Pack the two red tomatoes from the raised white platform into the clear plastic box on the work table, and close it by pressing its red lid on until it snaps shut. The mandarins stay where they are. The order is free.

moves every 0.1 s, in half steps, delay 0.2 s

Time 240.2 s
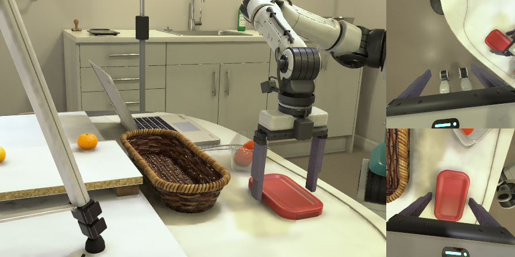C516 R550598468498600506592500539118e540504534 L627539449500600500407500538128e700484457

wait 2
R500500500500500500460
R500500500500500500460
R500500500500500500460
R500500500500500500460
R500500500500500500490
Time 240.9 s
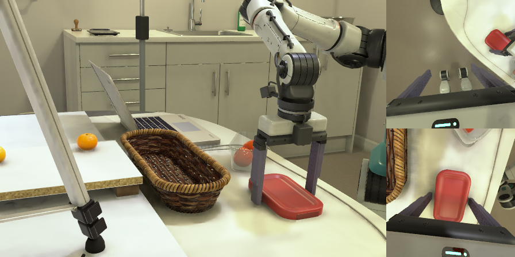C516 R550600468498600506592500539109e540505533 L627539449500600500407500538128e700484457

R500500500500500500490
R500500500500500500490
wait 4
R500474500
R500446500500504500500
R499422506498508500500
R494416519498512500500
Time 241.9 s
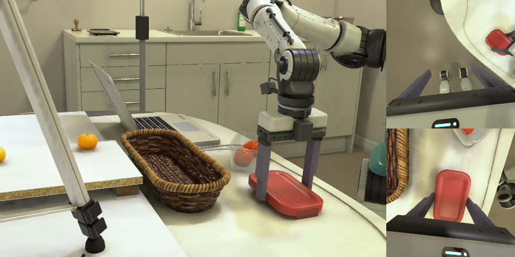C516 R550596468498600506592500539097e540504534 L626539449500600500407500538128e700484457

R489434549498520500500
R484460578498530500500
R479480594498534500500
R478490598498536500500
R479494594498534500500
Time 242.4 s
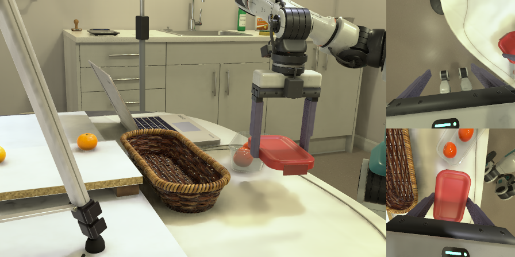C516 R547579481499600503598501520097e538499549 L627539449500600500407500538128e700484457

R481496584498530498500e485568593
R487500563500522498500e491560570
R491500541500516500500
R496500522
hold
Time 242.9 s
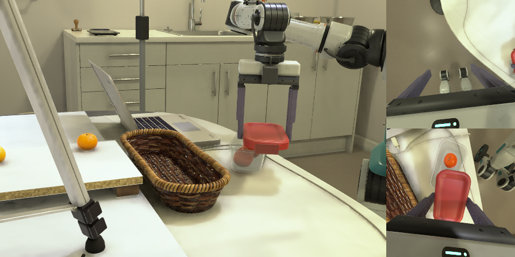C516 R542578502500600499600500493097e533513576 L626539449500600500407500538128e700484457

hold
hold
R496500524499506504500
R491500551499512508500
R486500575496518511500
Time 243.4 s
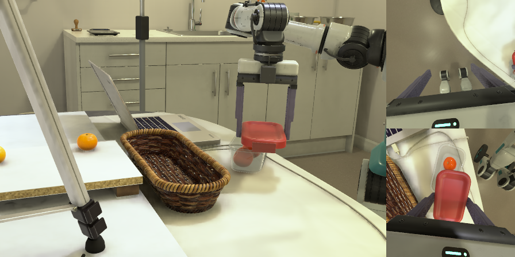C516 R542578504499600500600501491097e533515578 L627539449500600500407500538128e700484457

R485502583496520513500
R490514565498516512500e523602539
R494526542501510506500e520554524
R496530522504504503500e513522519
R497526508e508510514
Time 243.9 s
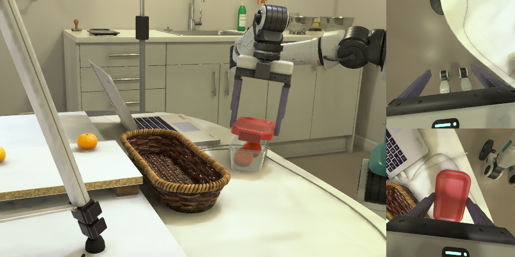C516 R539580522489599496596510476097e537543592 L627539449500600500407500538128e700484457

R498518500e503500507
R500512500e503496509
R496506499e501494504
R494502499e501496506
R492500497e499496504
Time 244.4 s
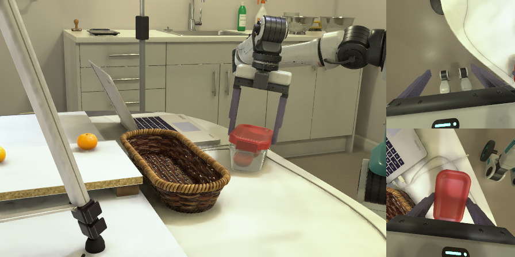C516 R538585524489599497596510475097e539546595 L627539449500600500407500538128e700484457

R493500495e497490495
R495502495500500498500
R496502497501500494500
R496504497502500490500
R496506497502500490500
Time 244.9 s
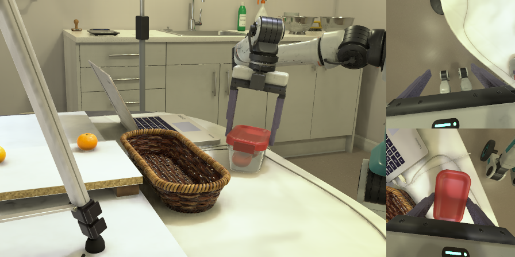C516 R537586523490599498596509475097e539544595 L627539449500600500407500538128e700484457

R498508500502500490500
R498510500502500490500
R498512500
R500514500
R500518500
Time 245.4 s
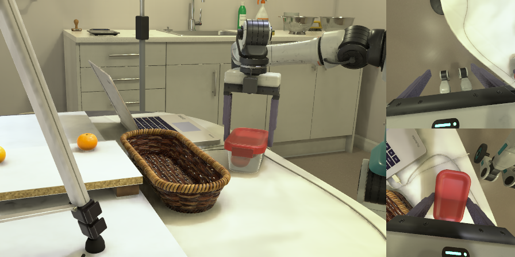C516 R536588523500600500597500475097e538543594 L627539449500600500407500538128e700484457

R500522500
R500524500
hold
hold
R500514502
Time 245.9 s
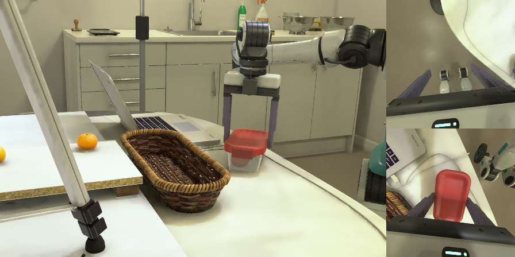C516 R536588523499600499597501475097e539543595 L627539449500600500407500538128e700484457

R500504502
R500496502
R500488502
R500486500
R500492498
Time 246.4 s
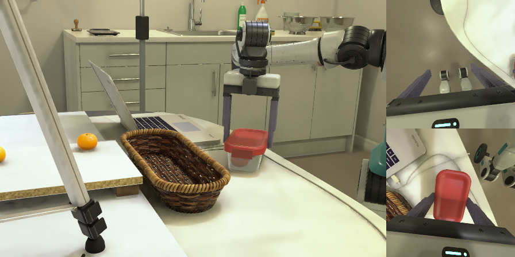C516 R536588523500600500597500475097e539544595 L626539449500600500407500538128e700484457

hold
hold
R500506500
R500512500
hold
hold
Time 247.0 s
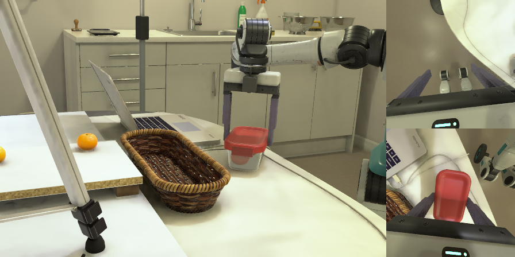C516 R536587523499600500597500475097e538543594 L627539449500600500407500538128e700484457

hold
R500500500500500498518
hold
hold
hold
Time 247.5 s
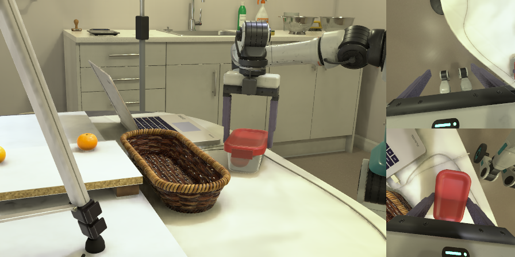C516 R536588523500600499597500475097e539544595 L627539449500600500407500538128e700484457

hold
hold
hold
hold
R500476500
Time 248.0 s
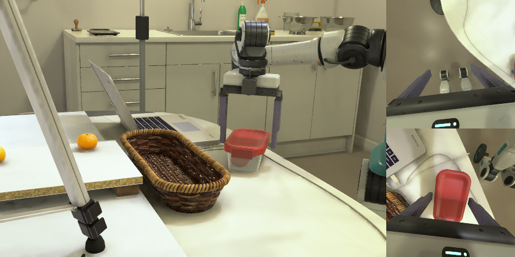C516 R536588523500600499597500475115e539543595 L627539449500600500407500538128e700484457

R502448500
R506424503
R509416506
R509436506e492460490
R509464506e497468504
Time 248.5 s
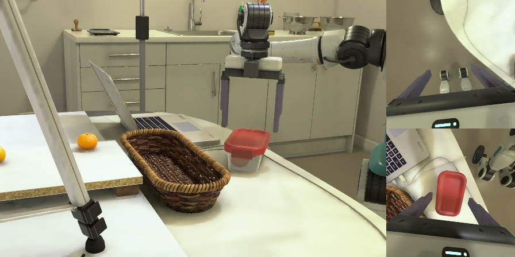C516 R537576523500600499597500475115e537540593 L627539449500600500407500538128e700484457

R511478506e499476504
R509478506e501476504 Le500496500
R509478504e499476504 Le500498502
R510484502e498486502
R506490501e498496502
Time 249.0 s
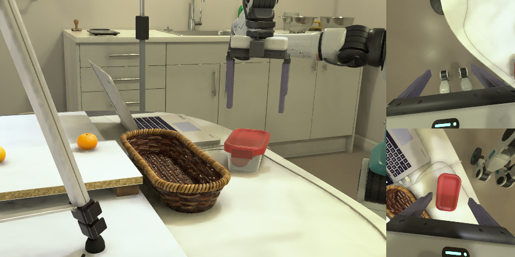C516 R539566525500600499597500475115e536532592 L627539449500600500407500538128e700484457

Re502498502
hold
R500500500
hold
hold
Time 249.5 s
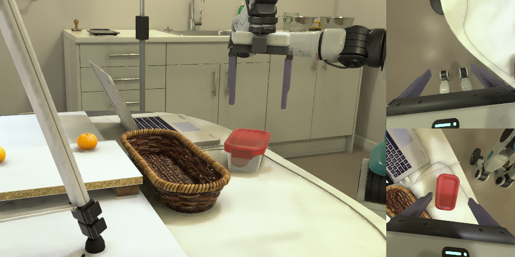C516 R540564525500600499597500475115e536530592 L627539449500600500407500538128e700484457

hold
hold
hold
hold
hold
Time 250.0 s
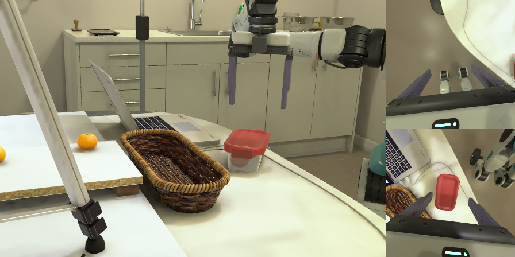C516 R540564525500600500597500475115e536530592 L627539449500600500407500538128e700484457

hold
hold
hold
hold
hold
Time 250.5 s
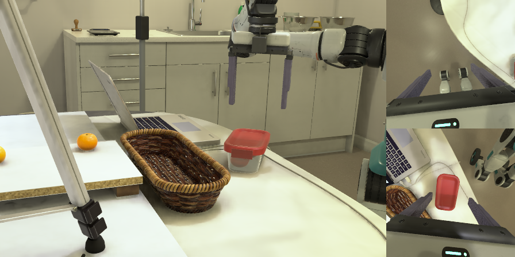C516 R540564525500600500597500475115e536530592 L627539449500600500407500538128e700484457

done
